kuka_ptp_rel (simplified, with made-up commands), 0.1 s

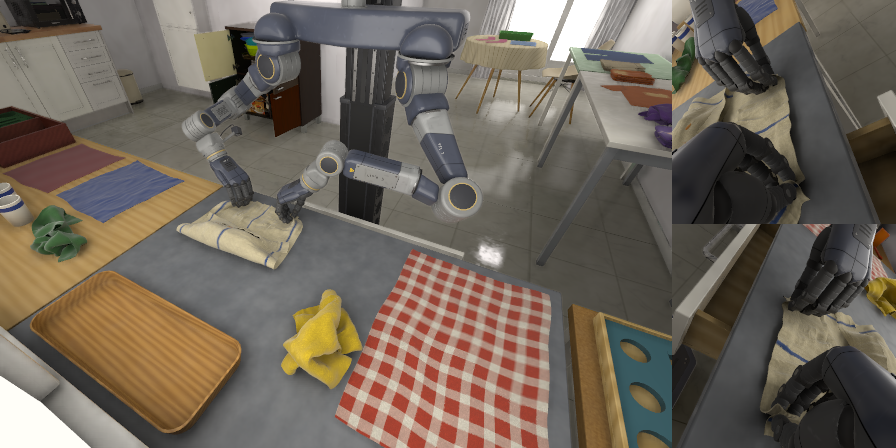R joints 97 56 -102 114 86 -75 -62, 315 -224 816, 0 0 -100, 19 98 0, 0, tips 15 47 121, 21 61 124, 4 61 124, -13 60 122, -28 62 109. L joints 40 49 -100 116 50 -62 -1, 309 -34 817, -1 0 -100, -22 98 0, 0, tips 17 -54 122, 21 -68 125, 4 -59 125, -13 -60 122, -27 -63 110. Torso joints 536. Base. Camera 880 383 1364, -69 -34 -64, -46 89 1

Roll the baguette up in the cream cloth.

R: PTP_REL {A1 -2.10, A2 1.61, A3 2.28, A4 0.36, A5 1.72, A6 -0.31, A7 1.88}
R: SET_middle({middle_x -0.4, middle_y -1.4, middle_z 0.2})
L: PTP_REL {A1 -1.36, A2 1.31, A3 2.50, A4 0.14, A5 1.84, A6 -1.33, A7 0.33}
SET_torso({t1 -0.9})
